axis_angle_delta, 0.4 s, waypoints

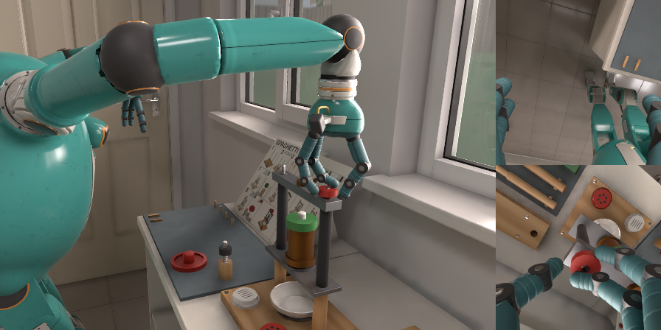R 379 -636 309, 1 0 -100, -42 91 0, 19, tips 0 -24 145, 12 25 147, -12 -1 137. L 357 233 288, 0 0 -100, 0 -100 0, 126, tips 0 75 145, 12 -74 147, -12 -74 147. Base. Camera -102 -1084 521, 55 79 -27, 82 -57 1

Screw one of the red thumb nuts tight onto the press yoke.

right position: 0.2 0.5 -0.7; rotation: 0.10 0.64 0.76 1.0; gripper: 1.8; thumb: 0.0 0.2 0.0; index: 0.0 -0.6 0.0; middle: 0.0 1.2 1.0
left position: 0.1 0.1 -0.1; rotation: -0.59 0.79 0.17 0.1
base: 0.0 0.0 0.0
